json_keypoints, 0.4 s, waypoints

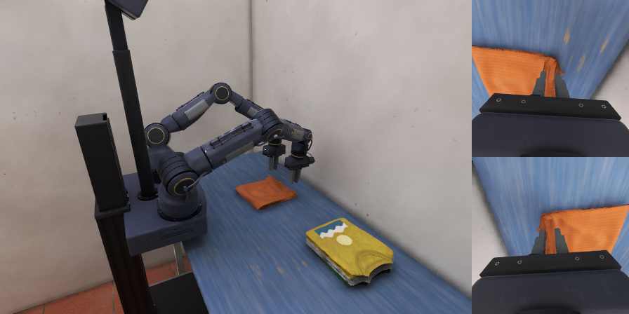R 613 -62 86, -9 4 -99, -99 -10 9, 17. L 597 100 84, -8 -6 -99, 99 10 -9, 17. Base. Camera -65 -992 731, 35 84 -42, 92 -40 -4
{"right": {"points": [624.0, -66.9, 205.2, 631.2, -60.2, 84.2, 594.3, -63.7, 87.5]}, "left": {"points": [606.6, 107.4, 203.4, 615.1, 101.9, 82.4, 578.3, 98.3, 85.7]}, "base": [0.0, 0.0, 0.000]}

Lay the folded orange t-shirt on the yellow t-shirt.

{"right": {"points": [621.0, -68.2, 142.1, 646.7, -62.7, 19.4, 574.1, -69.5, 25.7]}, "left": {"points": [604.4, 105.4, 139.9, 630.5, 104.6, 17.2, 558.0, 97.7, 23.6]}, "base": [0.1, 0.0, 0.000]}
